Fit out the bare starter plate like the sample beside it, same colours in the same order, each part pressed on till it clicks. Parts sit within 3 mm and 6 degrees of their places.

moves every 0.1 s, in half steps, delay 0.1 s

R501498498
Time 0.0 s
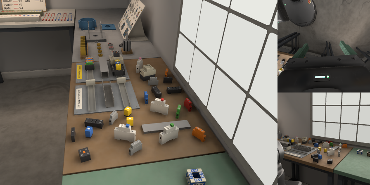C532 R318596501500600500443500582110e326500416

B503501499
R501500498 B510505497
B520510494
B530514491
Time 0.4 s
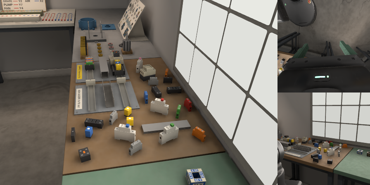C532 R320596503500600500444500583110e327500418

B538517488
B546521485
B551524484
B555525483
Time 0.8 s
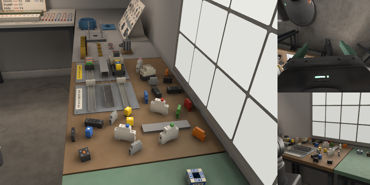C532 R335596520500600500447500585110e338500433

B558526482
B559526481
B558526481
B556525482
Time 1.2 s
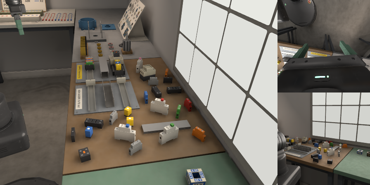C532 R358596544500600500452500588110e355500456

B551524484
B545521486
B538517488
B530513490
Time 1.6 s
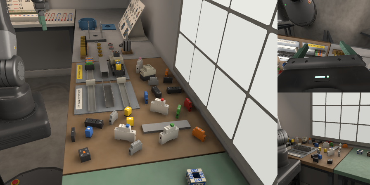C532 R379596563500600500456500590110e373500476

B520510493
B510505497
hold
hold
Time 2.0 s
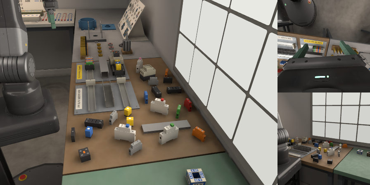C532 R386596569500600500458500591110e380500484

hold
hold
hold
hold
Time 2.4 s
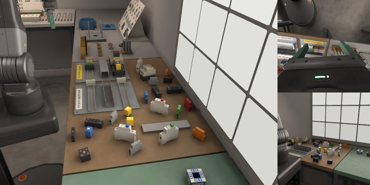C532 R386596568500600500458500591110e380500484

hold
R516502486500500500460
R533504470500502500460
R554508451500504500460
R569512438500504500460
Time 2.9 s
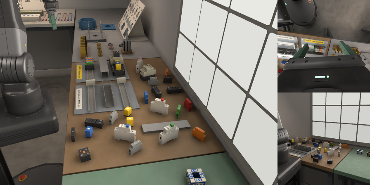C532 R389597565500600500458500591097e381500481

R577512431
R580514428500504500500
R581514426
R581514426500504500500
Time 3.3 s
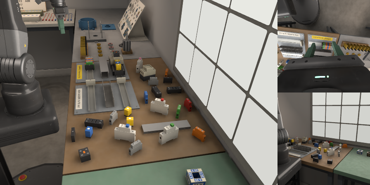C532 R405600551500600500461500592057e384498472

R580514428501504498500
R580514428499504497500
R580514428498504499500
R581514426498504499500
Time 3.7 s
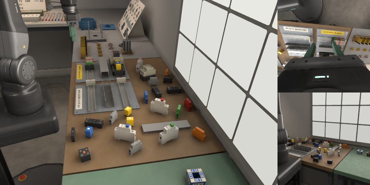C532 R423603535500600501464499593057e386497465

R581514426499504497500
R582514429499504497500
R582516429498504499500
R580516428498504499500
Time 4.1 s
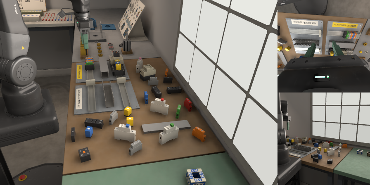C532 R441606519500600500466500594057e388497463

R580516428
R582514429501504498500
R582516429
R582516429498504499500
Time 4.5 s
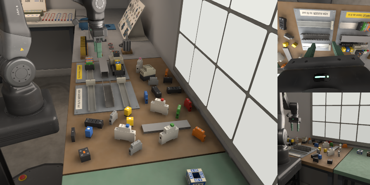C532 R459610503499600501469499595057e394497465

R582516429498504499500
R583516427498504499500
R581516426498504499500
R580516428498504499500
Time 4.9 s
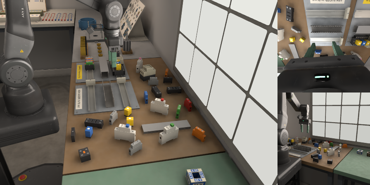C532 R477614487499600501472499596057e406500468

R582516429499504497500
R582518429499504497500
R579518430498504499500
R579518430498504499500
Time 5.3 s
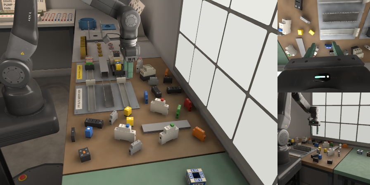C532 R495618471500600501475499597057e421504467

R580518428498504499500
R580518428
R578520429499504497500
R577522431499504497500
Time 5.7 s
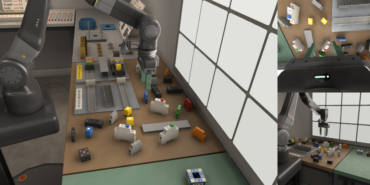C532 R513622455499600500477500597057e437511463

R576524433500504500500
R570530435500504500500
R550554453
R525580477
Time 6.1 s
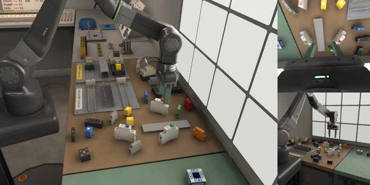C532 R530628440499600501481499598057e453522456

R507594495
R498594499
R497574501
R497550501
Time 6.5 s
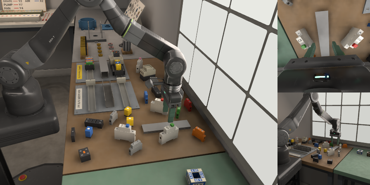C532 R534648437499600500481500598057e463532454

R497524501
hold
hold
hold
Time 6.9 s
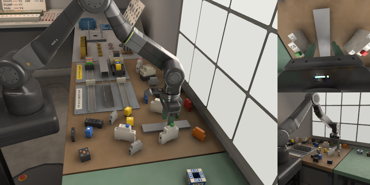C532 R534655437500600500481500598057e466535454

hold
R496496503
R495496502
hold
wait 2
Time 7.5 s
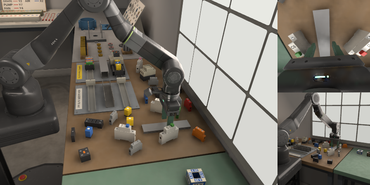C532 R533655437500600500481500598057e466535454

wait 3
R497512501
R497524501
R497522501
R499514502
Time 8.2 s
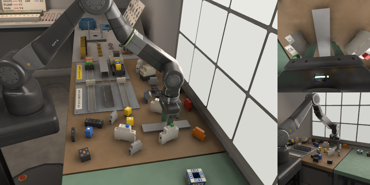C532 R533658437499600500481500598057e467536454

hold
R497500501
R498498499500502500460
R498498499500502500460
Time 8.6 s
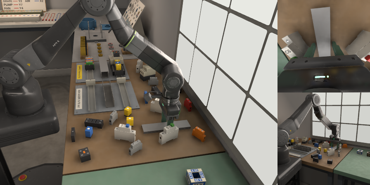C532 R533660437500600500481500598057e468537454

R497498501500500500460
hold
R497498501498500499460
R497498501498500499490
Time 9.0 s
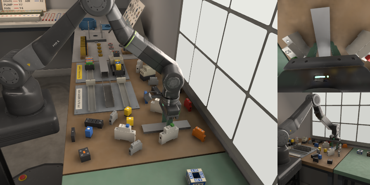C532 R533660437500600500481500598044e468538454

R497498501500500500490
R497498501501500498490
hold
R497498501500500500500
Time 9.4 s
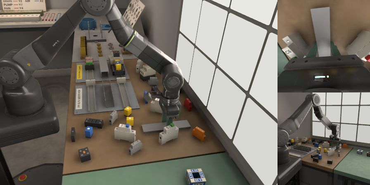C532 R533660437500600500481500598044e468537454

hold
hold
hold
R497478501
R496454503500498500500
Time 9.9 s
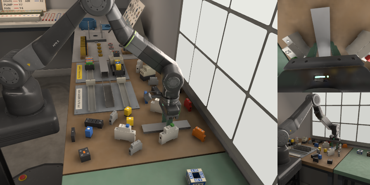C532 R533660437500600500481500598044e468537454

R486428511500492500500
R474414521500484500500
R457414537500472500500
R441426551500460500500
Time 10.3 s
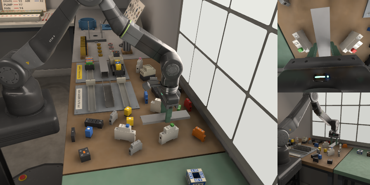C532 R531646439500600500475500597044e460529456

R428444560500452500500
R421462565500448500500
R419478569500446500500
R416488570500444500500
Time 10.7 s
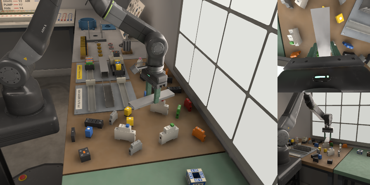C532 R516633452500600500443500582044e444516462

R415498572502444501500
R415504572501444503500
R416512570499444502500
R417516568500444500500
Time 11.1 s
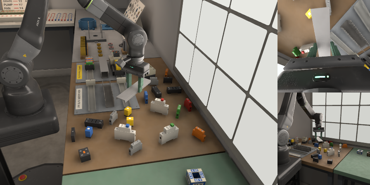C532 R497633468500600500414500550044e432509468

R417522568502446501500
R420526567502446501500
R423532565500448500500
R428534560500452500500
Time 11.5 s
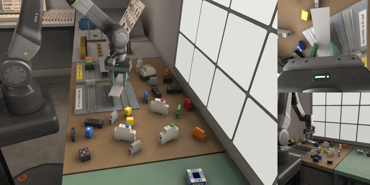C532 R479638483500600500400500510044e423506475

R447534543502466501500
R470528525502480501500
R486516511502490501500
hold
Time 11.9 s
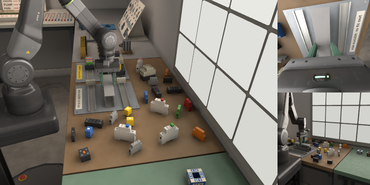C532 R468645493500600500402500482044e422507482

hold
hold
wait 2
R501500498
hold
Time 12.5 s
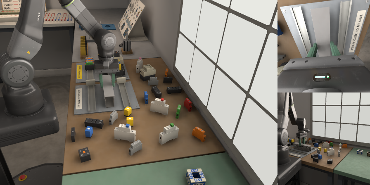C532 R467646493500600500402500481044e422507482

hold
hold
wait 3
R498506499
R496514498
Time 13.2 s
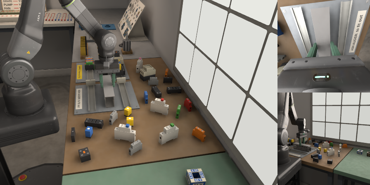C532 R467646493500600500402500481044e422507482

R496518498
R498520499
R498520499
R498518499
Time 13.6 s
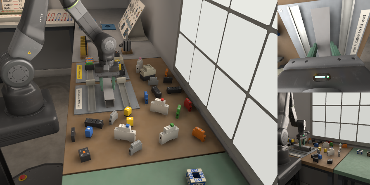C532 R467650493500600500402500481044e425509484

R498520499
R498528499
hold
hold
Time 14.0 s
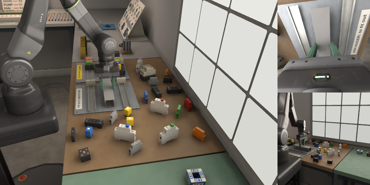C532 R467650493500600500402500481044e426510485

R498518499
R498508499
R498502499
R498496499
R498494499
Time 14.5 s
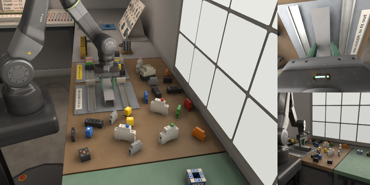C532 R467650493500600500402500481044e426510485

hold
hold
R498494499500500500510
R498494499500500500508
hold
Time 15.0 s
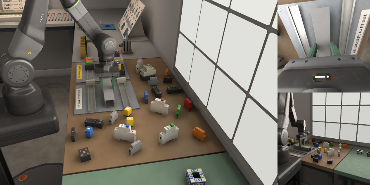C532 R467650493500600500402500481044e426509485

hold
R499492497
R502478496
R520466487500506500500
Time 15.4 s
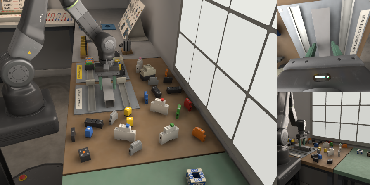C532 R467649493500600500402500481052e425509484

R548462475500514500500
R572468467500520500500
R582476460500524500500
R586484458500524500505
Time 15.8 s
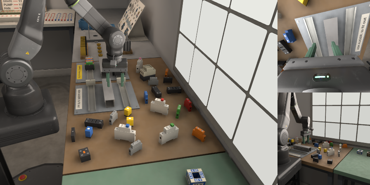C532 R479641487500600500400500493052e425507479

R588490457499524497500
R588492457499526497500
R586492458500526500500
R586494458500526500500
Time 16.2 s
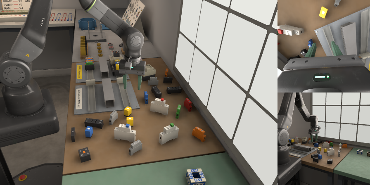C532 R499639478500600500401500512057e435511474

R586496458498524499500
R584498457498524499500
R580498460501524498500
R568498467501520498500
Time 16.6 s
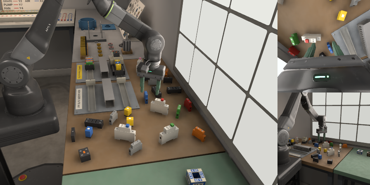C532 R519638469499600500405499531057e447518471

R547498477498514499500
R527498487498508499500
R511498496
hold
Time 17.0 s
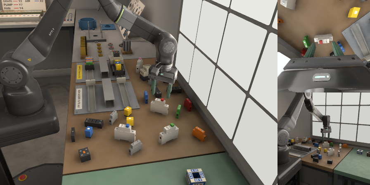C532 R529638464500600500408500540057e454524468

R497498501
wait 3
R496498500
hold
R497498501
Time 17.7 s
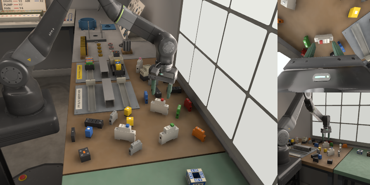C532 R528638464500600500408500540057e454524468

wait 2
R497518501
R497536501
R499540502
R497534501
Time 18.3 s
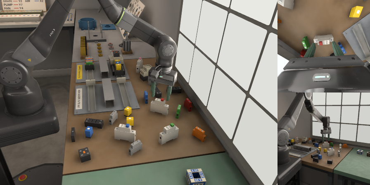C532 R528642464500600500408500540057e456526468

R497522501
R497512501
hold
hold
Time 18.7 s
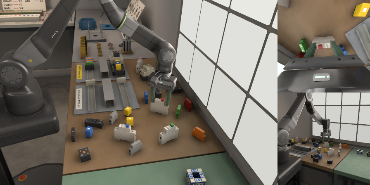C532 R528648464500600500408500540057e459528469

R498498499500500500460
R498498499500500500460
R497500501500500500460
R497498501
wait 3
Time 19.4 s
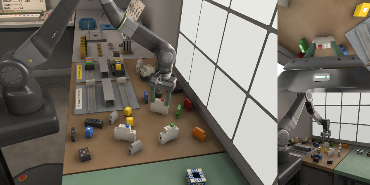C532 R528648464500600500408500540057e459528469

hold
R498500499501500498490
R498500499501500498490
R497500501500500500490
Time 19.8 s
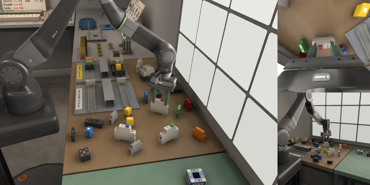C532 R528648464500600500408500540044e459528469

hold
hold
hold
hold
R497480501
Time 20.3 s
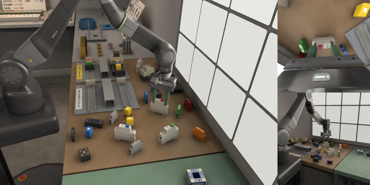C532 R528648464500600500408500540044e459528469

R496458504500506500500
R485436517500522500500
R472426529500540500500
R463438539500554500500
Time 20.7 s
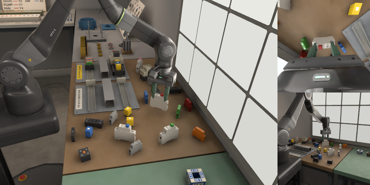C532 R526638467500600500414500550044e451521469

R459460547500562500500
R458476548500564500500
R459482547500564500500
R457488546500566500500
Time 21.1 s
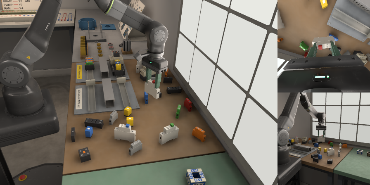C532 R519631475500600500441500581044e444517472

R456494548500566500500
R458500548500564500500
R459500547500564500500
R457502546502566501500
